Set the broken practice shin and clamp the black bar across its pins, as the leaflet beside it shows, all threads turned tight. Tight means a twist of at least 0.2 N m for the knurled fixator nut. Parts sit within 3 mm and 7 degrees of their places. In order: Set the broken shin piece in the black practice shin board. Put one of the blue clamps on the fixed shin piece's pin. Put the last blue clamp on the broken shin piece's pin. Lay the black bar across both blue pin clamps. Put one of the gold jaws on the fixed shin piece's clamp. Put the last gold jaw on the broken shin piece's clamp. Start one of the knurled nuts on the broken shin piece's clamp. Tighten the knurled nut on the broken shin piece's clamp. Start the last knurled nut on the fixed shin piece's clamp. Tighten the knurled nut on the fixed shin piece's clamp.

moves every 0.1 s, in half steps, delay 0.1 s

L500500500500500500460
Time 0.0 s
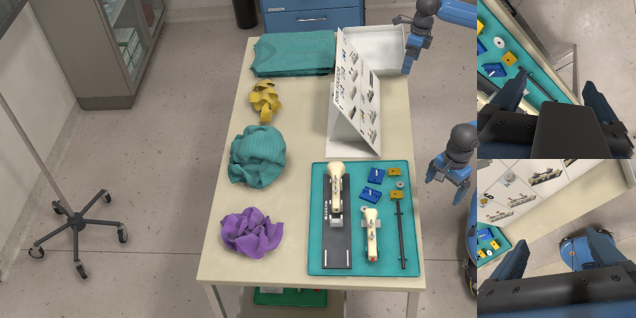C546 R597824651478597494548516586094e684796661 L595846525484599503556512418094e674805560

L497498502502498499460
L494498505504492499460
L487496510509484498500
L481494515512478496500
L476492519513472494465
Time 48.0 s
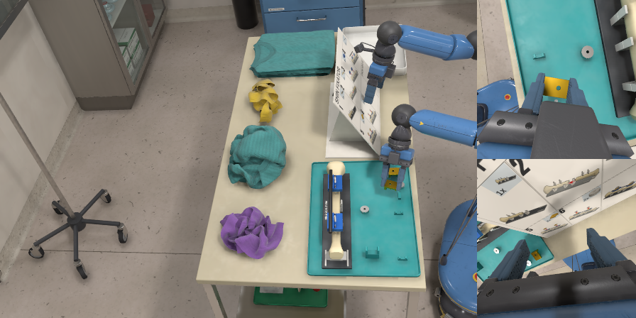C546 R561824620478597494548516586094e647796631 L561859547474585454413500550038e646805535

L477484503501536502500
L477484503500538503500
L477484503498538501500
L478486505500538500500
L478486505500538500500
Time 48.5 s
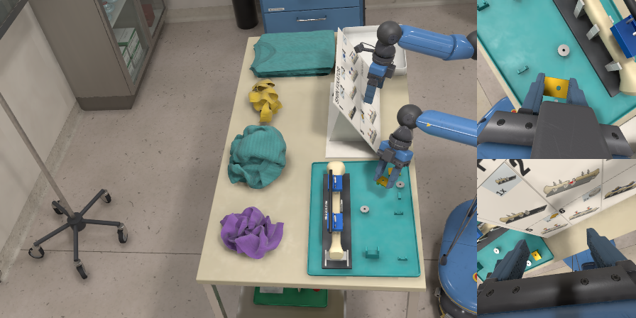C546 R561824620478597494548516586094e647796631 L554855548459585466437500577038e651805533

L478486505500536500500
L475486504500536500500
L475486504500538500500
L478486505500538500500
L478488505500538500500
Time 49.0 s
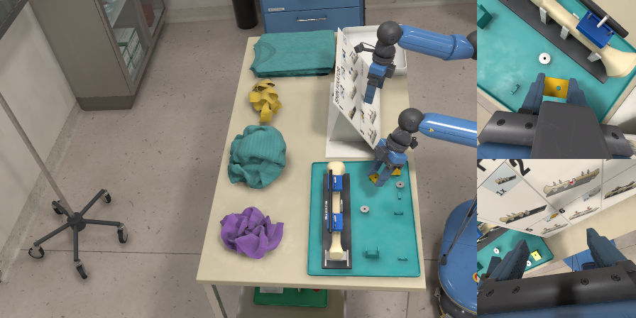C546 R560824620478597494548516586094e647796631 L548851549450585483468500595038e653805533

L478488505500538500500
L478486505500538500500
L479488506500538500500
L479488506500536500500
L479488506500536500500
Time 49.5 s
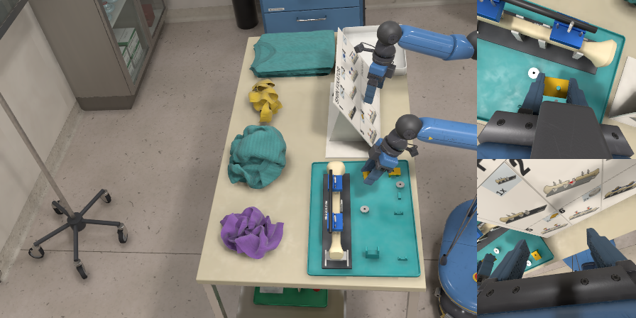C546 R561824620478597494548516586094e647796631 L542848550447585502504500600038e651805534

L478488505500538500500
L478490505500538500500
L481490505500538500500
L481490505500538500500
L480488503500538500500
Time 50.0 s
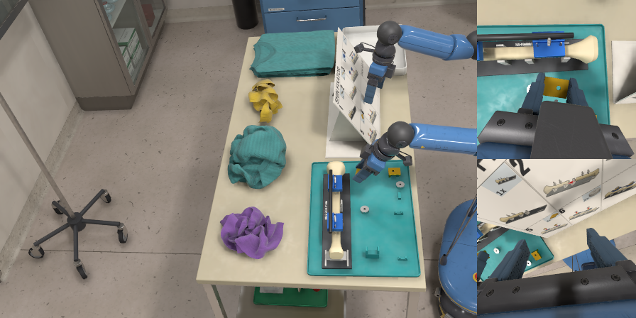C546 R560824620478597494548516586094e647796631 L536845552451585520539500592038e644805535

L481490505500538500500
L481490505500536500500
L481490505500536500500
L481490502500538500500
L481490502500538500500
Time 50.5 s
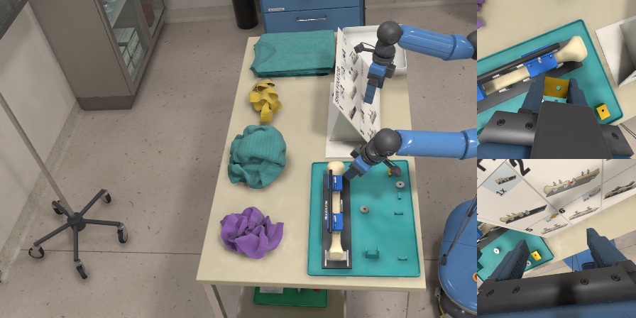C546 R560824620478597494548516586094e647796631 L530842553461585536568500573038e632804534

L482490504500538500500
L482490504500538500500
L481492502500536500500
L481492502500536500500
L481492502500538500500
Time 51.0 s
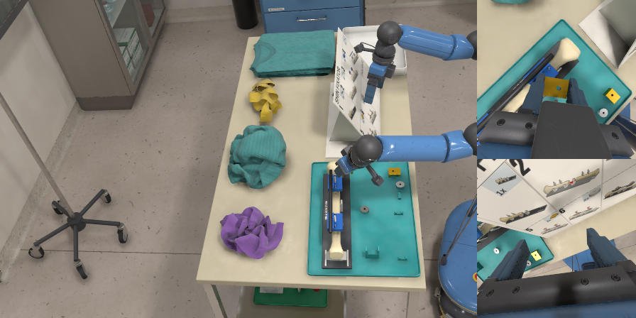C546 R560824620478597494548516586094e647796631 L525840554477585548590500544038e618801532

L481494502500538500500
L483496501500538500500
L483498501500536500500
L483500501500536500500
L486504501498534501500
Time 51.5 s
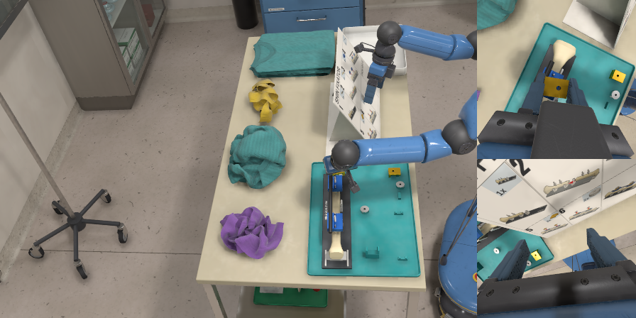C546 R560824620478597494548516586094e647796631 L520839554495585553600500509038e602794531

L490504500498526501500
L494502499500518500500
hold
hold
hold
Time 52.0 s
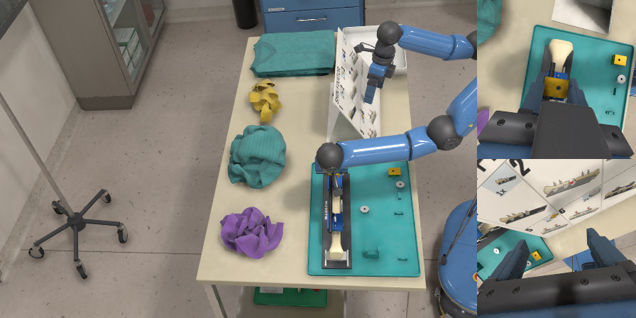C546 R560824620478597494548516586094e647796631 L517840554507585553599500487038e593788530

hold
L500508500
L500518500499500498500
L500526500
L501530502500502500500
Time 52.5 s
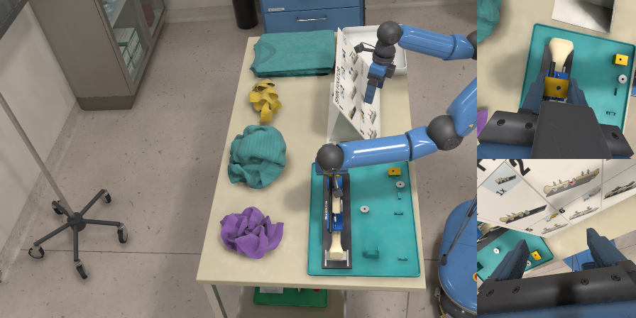C546 R561824620478597494548516586094e647796631 L518842554507585553599500487038e593788530

L501528502
L500522500
L502516499
L502510499
L500506500
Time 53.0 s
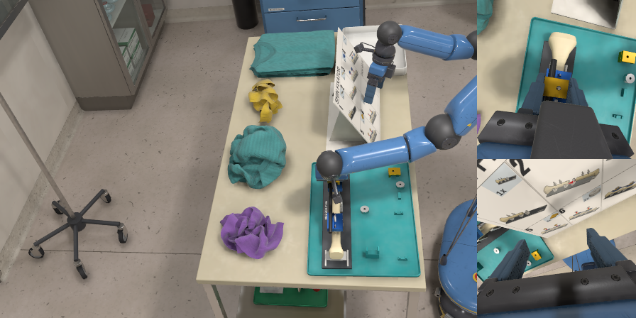C546 R560824620478597494548516586094e647796631 L518848555508585553599500486038e592787530

hold
hold
L500500500500500500521
hold
hold
hold
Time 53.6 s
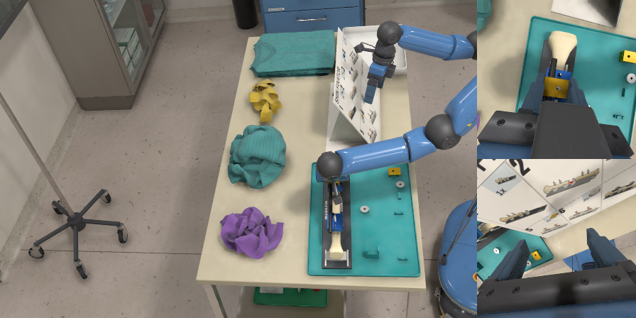C546 R561824620478597494548516586094e647796631 L518849554508585553599499487041e592787530

hold
hold
hold
L503490500
L504478502
L516462508
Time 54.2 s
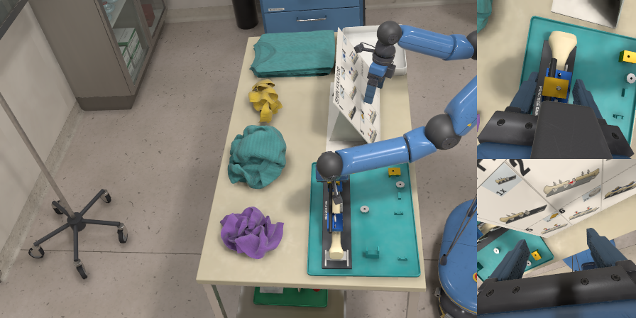C546 R560824620478597494548516586094e647796631 L518848555507585553599500487059e592787530

L534452514
L557462521
L576482529
L586506534
L589522534
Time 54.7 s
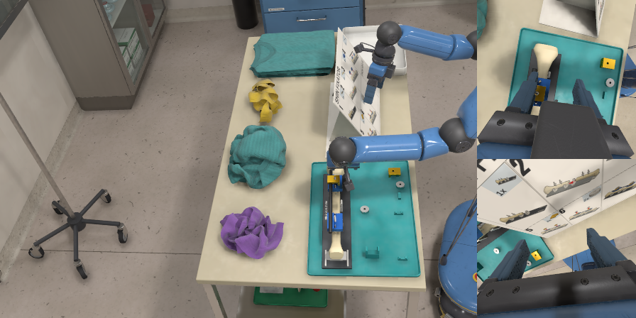C546 R560824620478597494548516586094e647796631 L529840559507585552599500487059e605795532

L589534534
L586540534
L584544533
L583546531
L579546529
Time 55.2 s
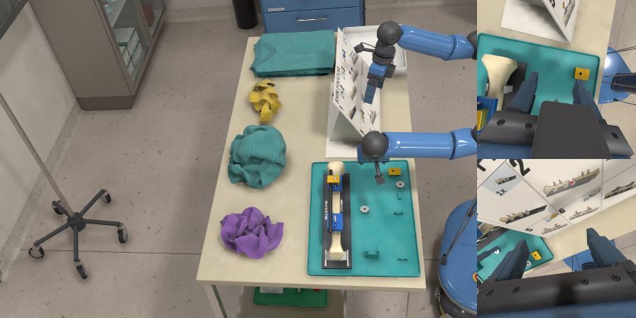C546 R560824620478597494548516586094e647796631 L553849568507585552599500487059e629804535

L571542528
L555534521
L534522514
L515510506
L503502500
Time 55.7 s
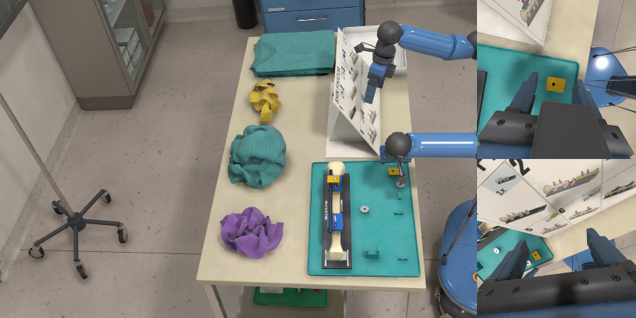C546 R561824620478597494548516586094e647796631 L570859575507585552599500487059e645805535

L500500500
hold
L502502499
L502508499501500502500
L500518500
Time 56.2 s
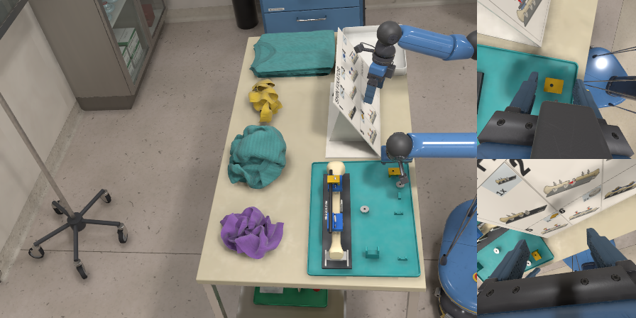C546 R560824620478597494548516586094e647796631 L570860575507585553599500487059e645805535

L500534500
L500544500
L500542500
L500534500
L500522500500500500500
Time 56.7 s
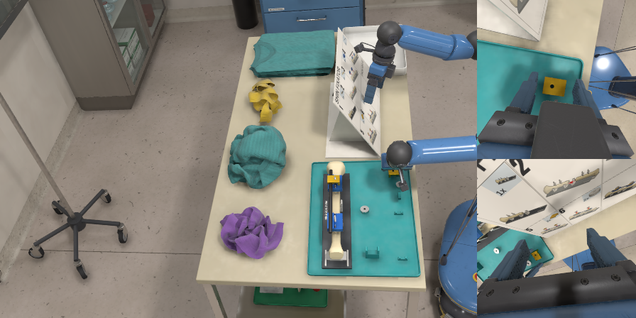C546 R560824620478597494548516586094e647796631 L570869575507584553599500487059e645805535

L500510500
hold
L500500500
hold
L500500500
L500500500500500500460
L500500500500500500460
L500498500500500500460
hold
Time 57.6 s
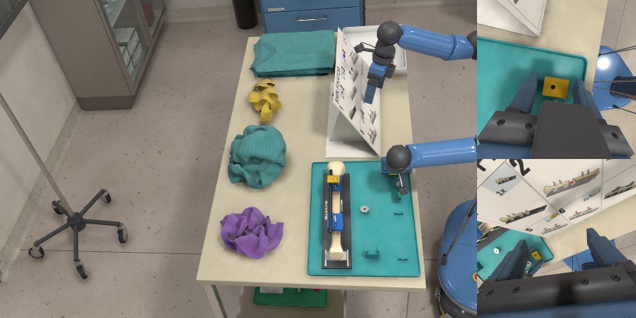C546 R560824620478597494548516586094e647796631 L570872575507584553599500487059e644805535

hold
L500500500500500500460
L500500500500500500490
L500500500500500500490
L500500500500500500490
L500494500
L500488500
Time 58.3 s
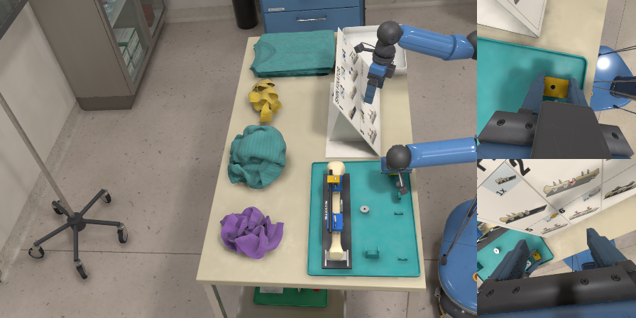C546 R561824620478597494548516586094e647796631 L570872575507584553599500487038e644805535

L500480500
L502472499
L503472500
L501480502
L500490500
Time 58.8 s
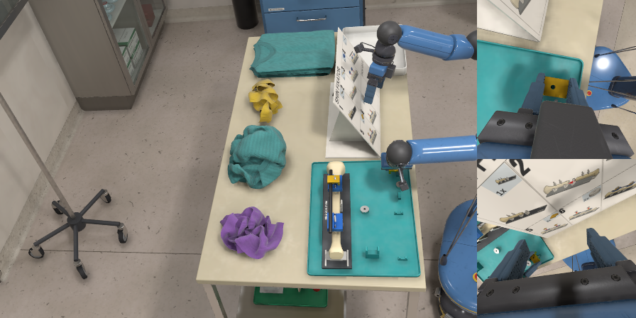C546 R560824620478597494548516586094e647796631 L570866575507585553599500487038e645805535

hold
hold
L500498500
L500498500500498500500
L498496497500494500500
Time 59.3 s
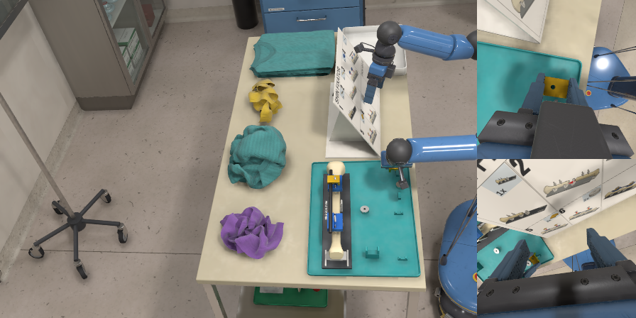C546 R560824620478597494548516586094e647796631 L570865575507584553599500487038e645805535

L491494492500488500500
L482492486500476500500
L475490481500468500500
L473488478500464500500
L473486476500462500500
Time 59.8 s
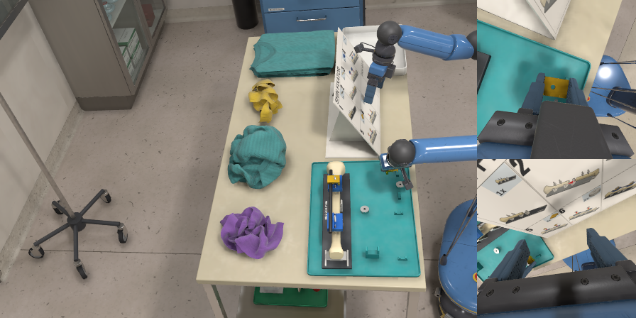C546 R560824620478597494548516586094e647796631 L566863571496584554600500507038e647805535

L473486476500462500500
L471486477500462500500
L471486477498462501500
L473486476498462501500
L472486474500462500500
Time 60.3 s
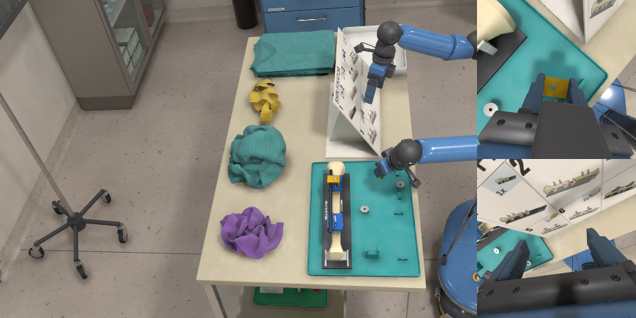C546 R561824620478597494548516586094e647796631 L558859565477585548591500542038e651805535

L472488474501462502500
L472488474500462500500
L475486474500464500500
L473486476498464501500
L473486473498462501500
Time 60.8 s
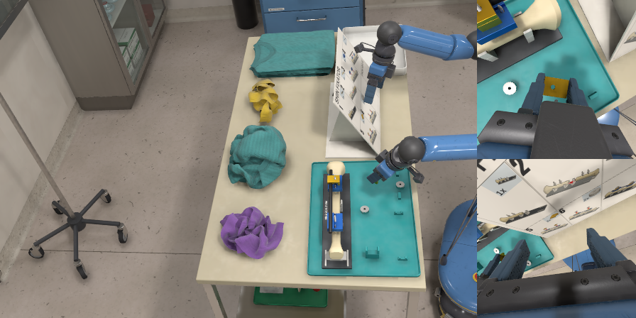C546 R560824620478597494548516586094e647796631 L550856557462584538570500572038e653805535

L473486473500462500500
L475486474500462500500
L473486473500462500500
L473488473500462500500
L476488473500462500500
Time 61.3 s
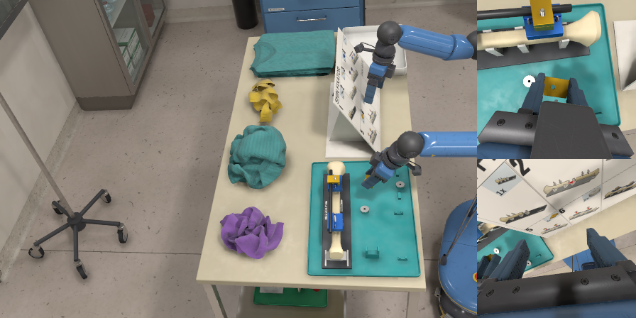C546 R561824620478597494548516586094e647796631 L543852550451584521539500592038e652805535

L476488473500462500500
L475486471500464500500
L475486471500464500500
L478488472500462500500
L478488472498462501500
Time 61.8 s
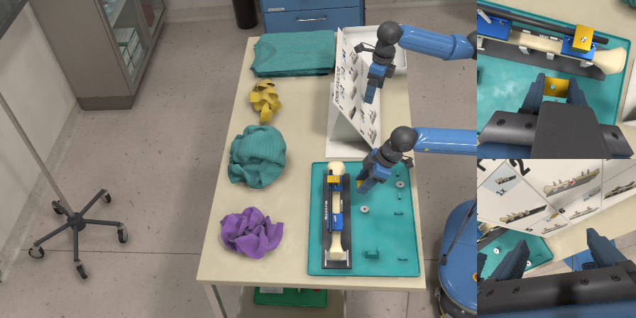C546 R561824620478597494548516586094e647796631 L536849542447584503505500600038e647805535

L478488472498462501500
L478488472500462500500
L476488473500462500500
L479488473500462500500
L480488472500462500500
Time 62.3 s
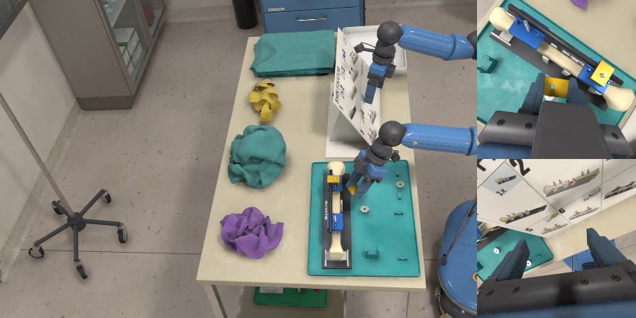C546 R561824620478597494548516586094e647796631 L529846535449584483469500595038e639805536

L478486472500462500500
L479488473500462500500
L480488472500462500500
L480488472500464500500
L479488473500464500500
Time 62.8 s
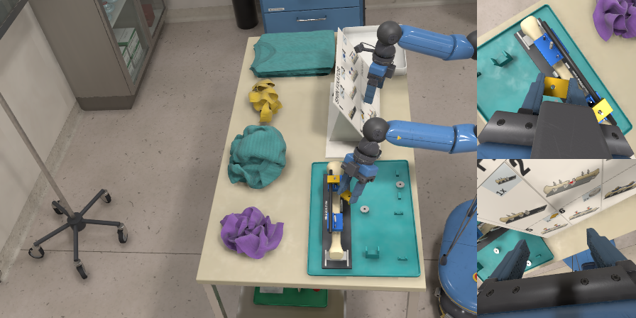C546 R560824620478597494548516586094e647796631 L523842527458584466437500577038e628804537

L479490473500462500500
L482490474500462500500
L482490474500462500500
L482490474500462500500
L480492475500462500500
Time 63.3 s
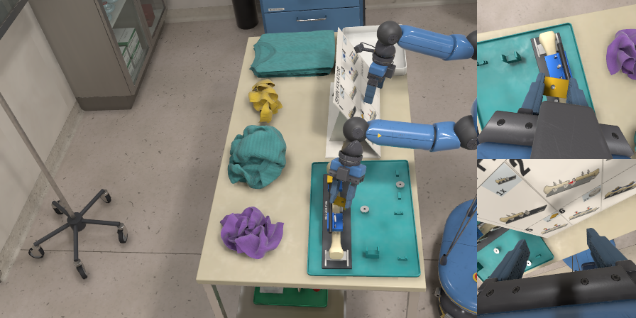C546 R560824620478597494548516586094e647796631 L518840519473584454413500550038e615800538

L480496475500464500500
L481498476500464500500
L485500478500466500500
L489500483500474500500
L494500489500482500500
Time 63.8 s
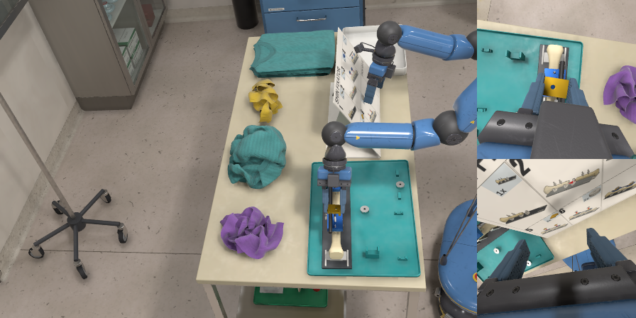C546 R560824620478597494548516586094e647796631 L513839513490584447402500518038e600792538

L496498495
L499498498500498500500
hold
hold
L501508502
